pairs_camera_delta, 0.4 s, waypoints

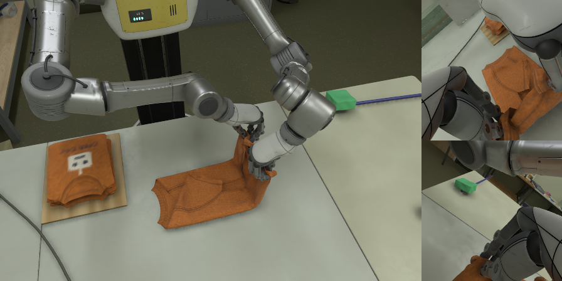R 111 -20 972, 15 60 79, 96 -29 4, 2, tips 17 39 135, 25 56 136, 7 58 136, -11 52 131. L 144 77 891, 12 61 79, 96 -27 7, 1, tips 16 -37 135, 27 -52 135, 7 -56 137, -11 -52 131. Base. Camera 905, 0 -64 -77

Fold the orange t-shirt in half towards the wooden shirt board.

R: position x=-2 y=+0 z=+0 rotation rx=+0.1 ry=-0.1 rz=+0.0 grip=-2 thumb thumb_x=+2 thumb_y=+24 thumb_z=-9 index index_x=-4 index_y=-15 index_z=-6 middle middle_x=-1 middle_y=-9 middle_z=-4 ring ring_x=+0 ring_y=+0 ring_z=+0 | L: position x=-3 y=+0 z=-1 rotation rx=-0.1 ry=+0.0 rz=+0.1 grip=-1 thumb thumb_x=+3 thumb_y=-27 thumb_z=-10 index index_x=-6 index_y=+12 index_z=-5 middle middle_x=-1 middle_y=+9 middle_z=-4 ring ring_x=+0 ring_y=+0 ring_z=-1 | base forward=+0 left=+0 turn_left=+0.0
